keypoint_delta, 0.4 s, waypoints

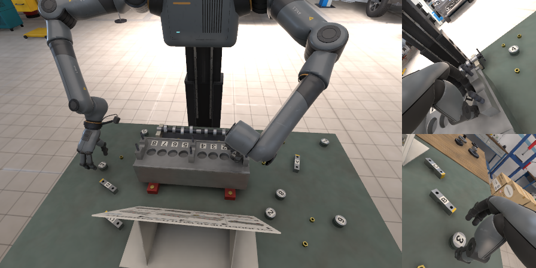R -435 646 527, 1 100 -1, -35 -1 -94, 59, tips 17 9 124, 27 85 125, 6 84 125, -13 40 67. L 121 571 483, 0 100 0, -3 0 -100, 28, tips 17 -24 123, 25 -68 124, 6 -69 124, -14 -42 57. Base. Camera 704, -1 69 72, 100 2 0

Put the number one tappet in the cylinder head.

R499528502495500486505501513t500509500i500493500m500494500r500501500 L500499500500499494500499504t500503500i500497500m500497500r500500500 B500500500
